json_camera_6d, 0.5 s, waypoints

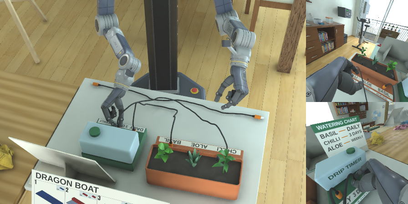R -134 84 1549, 28 96 4, -93 28 -22, 0, tips 18 37 125, 17 56 125, 7 45 66, -10 42 59, -21 41 53. L 237 2 1430, -60 73 32, -47 -65 60, 13, tips 15 -27 124, 16 -66 125, 6 -44 74, -10 -40 66, -22 -39 59. Base. Camera 2045, -5 -66 -75
{"right": {"position": [-0.134, 0.084, 1.549], "rotation": [0.217, -0.026, -0.976, -0.934, 0.284, -0.215], "gripper": 0.000, "thumb": [0.018, 0.037, 0.125], "index": [0.017, 0.056, 0.125], "middle": [0.007, 0.045, 0.066], "ring": [-0.010, 0.042, 0.059], "little": [-0.021, 0.041, 0.053]}, "left": {"position": [0.237, 0.002, 1.430], "rotation": [-0.644, -0.213, -0.735, -0.471, -0.647, 0.600], "gripper": 0.013, "thumb": [0.015, -0.027, 0.124], "index": [0.016, -0.066, 0.125], "middle": [0.006, -0.044, 0.074], "ring": [-0.010, -0.040, 0.066], "little": [-0.022, -0.039, 0.059]}, "base": [0.000, 0.000, 0.000]}

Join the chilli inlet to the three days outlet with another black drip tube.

{"right": {"position": [-0.134, 0.082, 1.546], "rotation": [0.216, 0.005, -0.976, -0.935, 0.290, -0.205], "gripper": 0.000, "thumb": [0.016, 0.044, 0.123], "index": [0.017, 0.050, 0.124], "middle": [0.007, 0.045, 0.066], "ring": [-0.010, 0.042, 0.059], "little": [-0.021, 0.041, 0.053]}, "left": {"position": [0.237, 0.005, 1.430], "rotation": [-0.644, -0.211, -0.735, -0.471, -0.648, 0.598], "gripper": 0.013, "thumb": [0.015, -0.027, 0.124], "index": [0.015, -0.066, 0.125], "middle": [0.006, -0.044, 0.074], "ring": [-0.010, -0.041, 0.066], "little": [-0.021, -0.039, 0.059]}, "base": [0.000, 0.000, 0.000]}
